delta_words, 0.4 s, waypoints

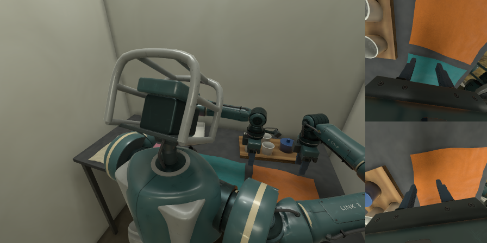R 453 544 537, 0 100 -1, -31 -1 -95, 50. L 270 539 595, 0 100 0, -32 0 -95, 51. Base. Camera 635, -3 49 87, 100 6 0

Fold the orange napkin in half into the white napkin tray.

R up 1 near 2 tipaway 0 L up 1 near 2 tipaway 0 B466500428
